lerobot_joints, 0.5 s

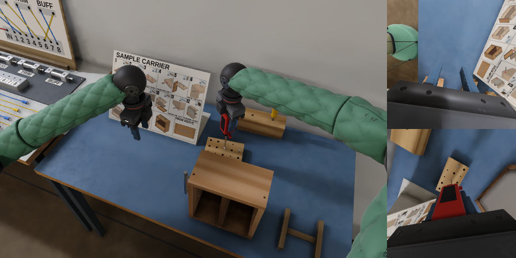R joints 96 21 -110 83 98 -73 -76, 868 3 186, -1 1 -100, -69 -73 0, 42. L joints 49 45 -44 116 69 -114 145, 692 249 230, 0 0 -100, 100 0 0, 44. Torso joints 751. Base. Camera 213 -130 931, 60 24 -76, 37 -93 0
{"right_j1.pos": 95.8, "right_j2.pos": 20.5, "right_j3.pos": -109.5, "right_j4.pos": 83.0, "right_j5.pos": 97.8, "right_j6.pos": -72.9, "right_j7.pos": -76.2, "right_grip.pos": 38, "left_j1.pos": 48.7, "left_j2.pos": 45.0, "left_j3.pos": -43.9, "left_j4.pos": 116.4, "left_j5.pos": 68.7, "left_j6.pos": -113.7, "left_j7.pos": 144.9, "left_grip.pos": 40, "t1.pos": 751.5, "forward.pos": 0.0, "left.pos": 0.0, "turn_left.pos": 0.0}

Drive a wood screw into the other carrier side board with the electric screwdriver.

{"right_j1.pos": 97.4, "right_j2.pos": 20.7, "right_j3.pos": -109.4, "right_j4.pos": 83.5, "right_j5.pos": 99.2, "right_j6.pos": -73.9, "right_j7.pos": -76.3, "right_grip.pos": 29, "left_j1.pos": 48.7, "left_j2.pos": 45.0, "left_j3.pos": -43.8, "left_j4.pos": 116.6, "left_j5.pos": 68.8, "left_j6.pos": -113.8, "left_j7.pos": 145.0, "left_grip.pos": 40, "t1.pos": 750.9, "forward.pos": 0.2, "left.pos": -0.1, "turn_left.pos": 0.0}
